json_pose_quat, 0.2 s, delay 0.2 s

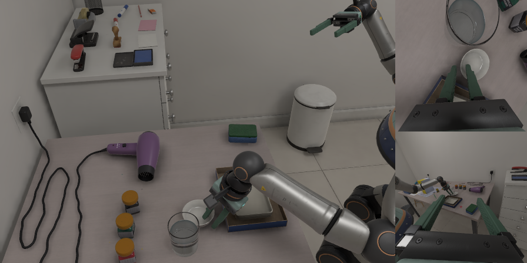R 431 -117 310, 21 97 -12, 94 -24 -25, 80. L 409 520 26, 34 13 -93, 94 -7 33, 22. Camera 79 962 755, 50 -60 -62, -78 -63 -2
{"right": {"position": [0.431, -0.117, 0.310], "rotation": [0.477, -0.638, -0.393, -0.459], "gripper": 0.080}, "left": {"position": [0.409, 0.520, 0.026], "rotation": [0.071, 0.711, 0.679, 0.169], "gripper": 0.022}}

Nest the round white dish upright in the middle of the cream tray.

{"right": {"position": [0.431, -0.118, 0.310]}, "left": {"position": [0.409, 0.521, 0.023], "gripper": 0.000}}
